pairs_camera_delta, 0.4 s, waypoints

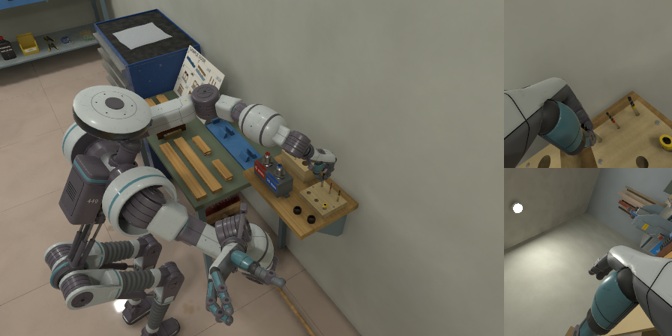R 3 272 824, 64 40 -66, -77 26 -58, 119, tips 21 -14 152, 30 130 154, 6 130 154. L 295 36 1604, 8 70 71, -88 38 -27, 0, tips 21 -45 153, 24 -70 155, 9 -54 87. Camera 1217, -1 -72 -69

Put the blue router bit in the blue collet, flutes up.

R: position x=+0 y=+0 z=+0 thumb thumb_x=+0 thumb_y=+0 thumb_z=+0 index index_x=+0 index_y=+0 index_z=+0 middle middle_x=+0 middle_y=+0 middle_z=+0 | L: position x=-5 y=-18 z=-17 rotation rx=-0.1 ry=+0.0 rz=-0.1 thumb thumb_x=+1 thumb_y=-10 thumb_z=-3 index index_x=+1 index_y=+10 index_z=-3 middle middle_x=+0 middle_y=+0 middle_z=-6
